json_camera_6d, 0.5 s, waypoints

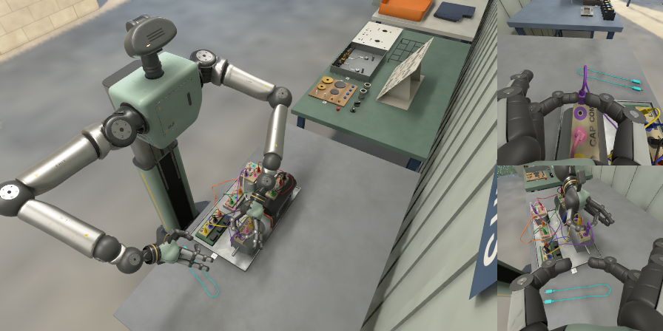R -184 265 1101, 71 -7 70, 60 57 -56, 22, tips 0 -21 129, 23 103 129, 0 19 131, -23 101 131. L -35 271 1216, -44 89 -10, -83 -37 42, 5, tips 0 14 128, 23 -77 145, 0 -8 130, -23 -88 141. Base. Camera 1247, -4 -66 -75
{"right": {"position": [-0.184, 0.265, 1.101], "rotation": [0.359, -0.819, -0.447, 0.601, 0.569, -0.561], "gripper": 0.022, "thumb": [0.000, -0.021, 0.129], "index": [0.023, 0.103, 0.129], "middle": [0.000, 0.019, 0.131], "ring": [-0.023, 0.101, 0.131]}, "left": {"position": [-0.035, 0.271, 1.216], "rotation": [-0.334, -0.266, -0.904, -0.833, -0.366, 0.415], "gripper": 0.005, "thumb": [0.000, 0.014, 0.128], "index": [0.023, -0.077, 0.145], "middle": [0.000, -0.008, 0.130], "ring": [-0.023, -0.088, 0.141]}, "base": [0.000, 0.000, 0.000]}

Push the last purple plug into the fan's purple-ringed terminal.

{"right": {"position": [-0.184, 0.265, 1.101], "rotation": [0.360, -0.819, -0.446, 0.601, 0.569, -0.561], "gripper": 0.022, "thumb": [0.000, -0.021, 0.129], "index": [0.023, 0.103, 0.128], "middle": [0.000, 0.019, 0.130], "ring": [-0.023, 0.104, 0.128]}, "left": {"position": [-0.027, 0.273, 1.234], "rotation": [-0.302, -0.291, -0.908, -0.835, -0.379, 0.399], "gripper": 0.000, "thumb": [0.000, 0.003, 0.122], "index": [0.023, -0.078, 0.145], "middle": [0.000, 0.009, 0.119], "ring": [-0.023, -0.088, 0.140]}, "base": [0.000, 0.000, 0.000]}
